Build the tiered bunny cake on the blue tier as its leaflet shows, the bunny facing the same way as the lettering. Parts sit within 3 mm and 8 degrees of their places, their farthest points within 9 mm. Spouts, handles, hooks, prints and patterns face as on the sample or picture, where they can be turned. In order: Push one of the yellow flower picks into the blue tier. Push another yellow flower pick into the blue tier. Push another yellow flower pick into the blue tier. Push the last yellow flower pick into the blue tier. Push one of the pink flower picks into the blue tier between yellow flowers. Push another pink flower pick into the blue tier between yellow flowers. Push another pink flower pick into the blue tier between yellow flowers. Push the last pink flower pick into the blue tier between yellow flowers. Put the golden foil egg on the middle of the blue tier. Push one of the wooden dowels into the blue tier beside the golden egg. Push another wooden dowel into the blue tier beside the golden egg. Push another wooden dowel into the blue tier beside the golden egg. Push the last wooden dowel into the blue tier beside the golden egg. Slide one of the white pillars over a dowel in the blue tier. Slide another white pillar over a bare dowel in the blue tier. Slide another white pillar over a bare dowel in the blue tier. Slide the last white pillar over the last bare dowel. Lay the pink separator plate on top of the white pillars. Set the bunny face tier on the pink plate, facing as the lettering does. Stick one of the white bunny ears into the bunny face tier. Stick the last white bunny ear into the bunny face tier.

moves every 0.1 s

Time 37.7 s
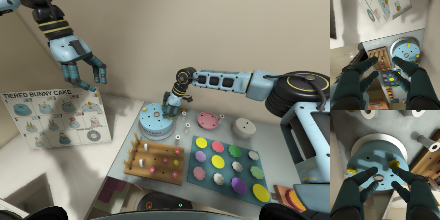C549 R502612345465593495511499401028t518478631i519522631m481522631r481478631e579544300 L440554327516598492545500589028t519523631i519478631m481478631r481523631e394513266

R501515499
hold
hold
R501499499i500501501
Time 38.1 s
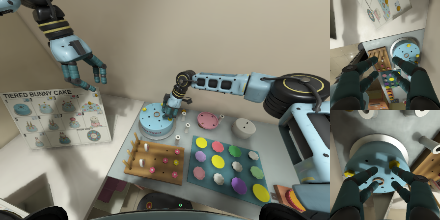C549 R502615345465593495511499401028t518478631i519522630m481522631r481478631e579546300 L440554327516598492545500589028t519523631i519478631m481478631r481523631e394513266

R501493499
R501488499
R500486499
R500489498
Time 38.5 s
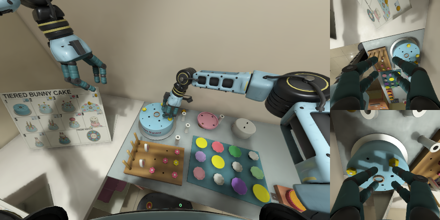C549 R502612345465593495511499401029t518478631i519523631m481522631r481478631e579545300 L440554327516598492545500589028t519523631i519478631m481478631r481523631e394513266

hold
R501497499
hold
hold
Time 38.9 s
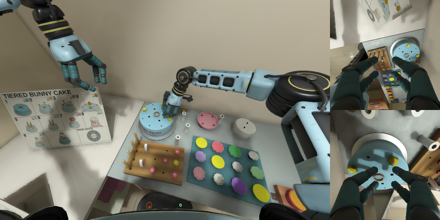C549 R502611345464593495511499401029t518478631i519523631m481522631r481478631e580544300 L440554327516598492545500589028t519523631i519478631m481478631r481523631e394513266

hold
R502494490500497500500t500494500i500506499m500507500r500494500
R503490479500493501500t500489500i500510499m500511500r500489500
R505491463499487501500i500509500
R507496449498481502500r500494500
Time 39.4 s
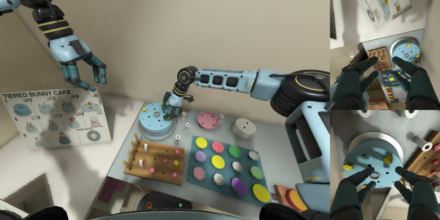C549 R502609340464593493517499401046t518469631i519531631m481530631r481470631e583543298 L440554327516598492545500589028t519523631i519478631m481478631r481523631e394513266

R509503439497478502500
R510508435497476503500e524503489
R510512433497475503500
R510515433497475504500
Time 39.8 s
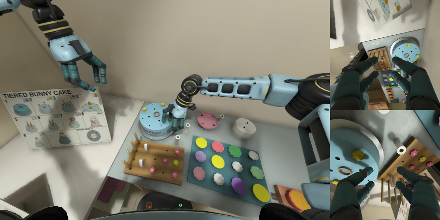C549 R505610321465592482540498408049t518467631i519533631m481533631r481467631e590543295 L440554327516598492545500589028t519523631i519478631m481478631r481523631e394513266

R510517432497475505500
R510520433497475506500
R510523434497476506500
R509526437496477506500
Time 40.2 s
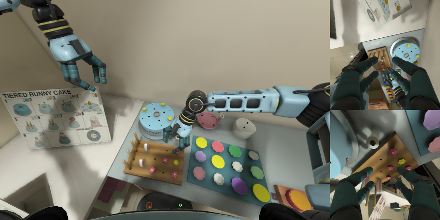C549 R508616300466589471563499422050t518467631i519533631m481533631r481467631e597547292 L440553327516598492545500589028t519523631i519478631m481478631r481523631e394513266

R507527448497482505500
R505525463497487504500
R503518479
R502510490499496501500
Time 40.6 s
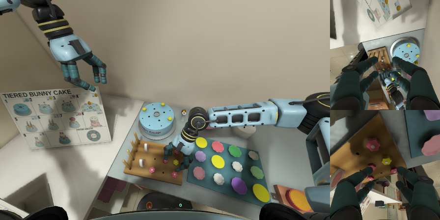C549 R510624286467587463575500434050t518467631i519533631m481533631r481467631e599553290 L440553327516598492545500589028t519523631i519478631m481478631r481523631e394513266

Re499500501
hold
hold
hold
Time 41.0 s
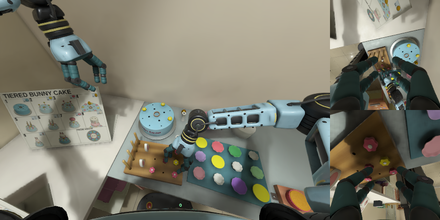C549 R510625285468587462576500435050t518467631i519533631m481533631r481467631e598553291 L440554327516598492545500589028t519523631i519478631m481478631r481523631e394513266

R500501499500506500500t500510500i500495500m500490500r500510500
R500501499500512500500
R500502500500517500500t500505500i500495500m500495500r500505500
R499502500500520500500t500503500i500495500m500496500r500504500
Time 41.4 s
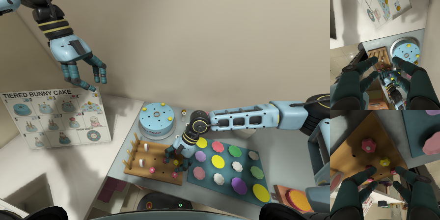C549 R510626285464587465570500428037t518475631i519529631m481525631r481475631e600553289 L440554327516598492545500589028t519523631i519478631m481478631r481523631e394513266

R499503500500521500500t500502500i500495500
R499503500500521500500i500497499m500497499r500503499
R499505500501519500500t500506499i500492498m500491498r500509498
R499507500501515500500t500502499i500496499m500497499r500503499
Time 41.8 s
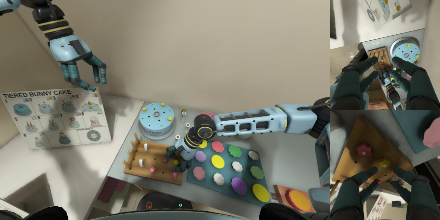C549 R509627286457587474551500414029t518478631i519523631m481521630r481479630e603553287 L440554327516598492545500589028t519523631i519478631m481478631r481523631e394513266

R500510499500510500500t500499501i500499501m500501501r500499501e502500499
R500512499t500497501
R500509499m500503501
R500506499
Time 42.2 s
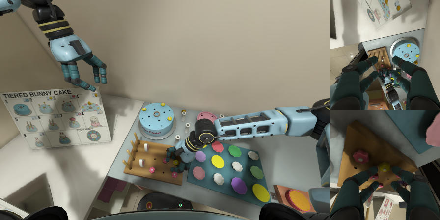C549 R509630286455587478544500410029t518477631i519522631m481522631r481478631e603553287 L440554327516598492545500589028t519523631i519478631m481478631r481523631e394513266

hold
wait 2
Ri500501500
Rt500505500i500495500m500495500r500505500
hold
